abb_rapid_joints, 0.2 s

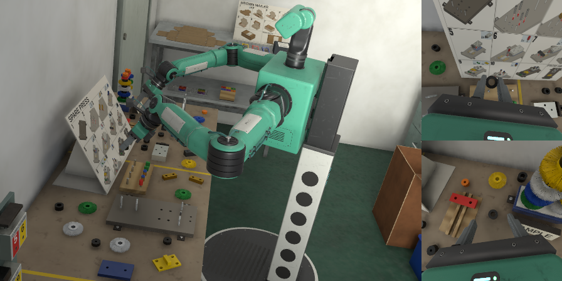R joints 81 31 -93 92 -110 49 21, 699 -42 858, 40 41 -82, 71 -71 -1, 72. L joints 70 91 -74 131 -120 65 55, 498 447 947, 56 8 -82, 14 -99 0, 25. Torso joints 578. Base. Camera -196 1773 1771, 25 -85 -46, -92 -35 15
T_ROB_R: MoveAbsJ [80.8,31.3,-92.7,91.7,-109.8,49.1,21.3], vmax, fine, tool0;
T_ROB_R: g_MoveTo 71.9;
T_ROB_L: MoveAbsJ [70.0,91.5,-73.6,131.3,-120.1,64.9,54.8], vmax, fine, tool0;
T_ROB_L: g_MoveTo 25.2;
Set_torso [577.5];
Set_base [0.0,0.0,0.0];

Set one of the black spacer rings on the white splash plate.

T_ROB_R: MoveAbsJ [80.4,30.7,-92.8,91.1,-111.6,49.0,23.8], vmax, fine, tool0;
T_ROB_L: MoveAbsJ [70.7,84.8,-72.0,135.2,-122.7,72.7,62.4], vmax, fine, tool0;
T_ROB_L: g_MoveTo 0.0;
Set_base [0.1,-0.1,0.0];
